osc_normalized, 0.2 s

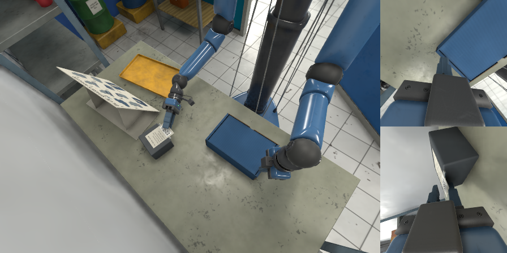R 597 -221 82, 92 28 -27, -26 -8 -96, 26. L 558 219 124, 8 -18 -98, -87 -49 1, 0. Base. Camera 779 145 820, -29 -33 -90, -56 82 -13

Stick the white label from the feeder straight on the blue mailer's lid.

[0.006, 0.001, 0.008, 0.000, 0.000, 0.000, 1.00, 0.000, 0.000, 0.000, 0.000, 0.000, 0.000, 1.00, 0.000, 0.000, 0.000]
